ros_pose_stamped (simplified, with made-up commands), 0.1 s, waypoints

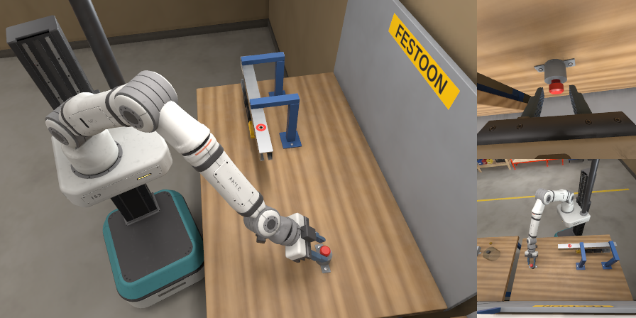R 632 475 867, 36 61 -70, -86 50 0, 45. Base. Camera 871 165 1714, -58 23 -78, 44 89 -6
pose: {position: {x: 0.6321, y: 0.4747, z: 0.8666}, orientation: {x: -0.459, y: 0.800, z: 0.192, w: 0.334}}
gripper: {position: 0.0446}
base: {forward: 0.0000, left: 0.0000, turn_left: 0.000}

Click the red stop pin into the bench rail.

pose: {position: {x: 0.6371, y: 0.4828, z: 0.8563}, orientation: {x: -0.463, y: 0.798, z: 0.193, w: 0.334}}
base: {forward: 0.0000, left: 0.0000, turn_left: 0.001}
